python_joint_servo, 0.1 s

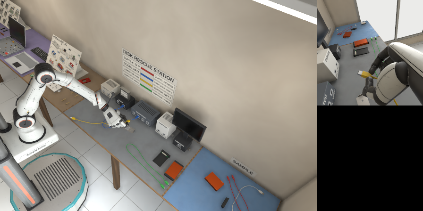R joints 16 26 118 99 -48 24, 627 -326 159, 62 -26 -74, -39 -92 -1, 0, tips 25 52 154, 26 82 157, 9 64 89, -14 61 79, -31 59 72. Torso joints 564. Base. Camera -63 -1170 1550, 53 43 -73, 71 -69 11
arm.servo_j([0.286, 0.462, 2.064, 1.726, -0.834, 0.418])
arm.gripper.move(0.000)
arm.move_thumb(0.025, 0.052, 0.154)
arm.move_index(0.026, 0.082, 0.157)
arm.move_middle(0.009, 0.064, 0.089)
arm.move_ring(-0.014, 0.061, 0.079)
arm.move_little(-0.031, 0.059, 0.072)
torso.move(0.564)
base.move(0.000, 0.000, 0.000)

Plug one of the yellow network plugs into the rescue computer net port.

arm.servo_j([0.292, 0.475, 2.061, 1.684, -0.815, 0.417])
arm.move_thumb(0.030, 0.079, 0.139)
arm.move_index(0.031, 0.056, 0.139)
arm.move_middle(0.009, 0.063, 0.090)
arm.move_ring(-0.014, 0.060, 0.080)
